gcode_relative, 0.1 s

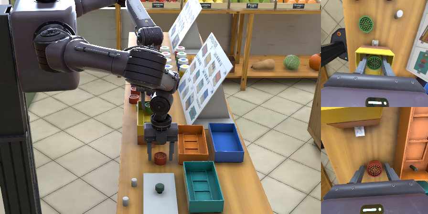R 391 -194 22, 0 0 -100, 99 -15 0, 60. L 406 89 74, 0 0 -100, 99 -16 0, 42. Base. Camera 137 -1403 840, 18 87 -45, 98 -20 2

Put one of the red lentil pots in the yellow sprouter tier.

T1 G91 G1 X0.0 Y0.0 Z0.0 A0.0 B0.0 C0.0 S32.4
T2 G91 G1 X-0.2 Y0.1 Z-2.2 A0.1 B0.1 C0.0 S55.2
